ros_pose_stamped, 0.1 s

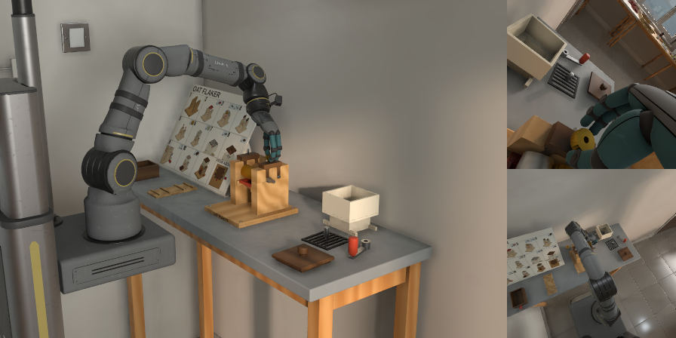R 473 -73 166, 0 0 -100, -23 -97 0, 28, tips 13 18 105, 20 59 105, 5 59 105. Base. Camera -492 -1412 610, 54 79 -28, 83 -56 -1
pose: {position: {x: 0.4733, y: -0.0731, z: 0.1660}, orientation: {x: -0.993, y: 0.115, z: -0.001, w: 0.001}}
gripper: {position: 0.0284}
thumb: {thumb_x: 0.0132, thumb_y: 0.0181, thumb_z: 0.1047}
index: {index_x: 0.0196, index_y: 0.0590, index_z: 0.1052}
middle: {middle_x: 0.0049, middle_y: 0.0591, middle_z: 0.1053}
base: {forward: 0.0000, left: 0.0000, turn_left: 0.000}

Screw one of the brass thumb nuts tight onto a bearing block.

pose: {position: {x: 0.4722, y: -0.0719, z: 0.1668}, orientation: {x: -0.986, y: -0.167, z: -0.001, w: 0.001}}
gripper: {position: 0.0304}
thumb: {thumb_x: 0.0135, thumb_y: 0.0167, thumb_z: 0.1047}
index: {index_x: 0.0196, index_y: 0.0600, index_z: 0.1051}
middle: {middle_x: 0.0049, middle_y: 0.0603, middle_z: 0.1053}
base: {forward: 0.0001, left: -0.0001, turn_left: 0.000}
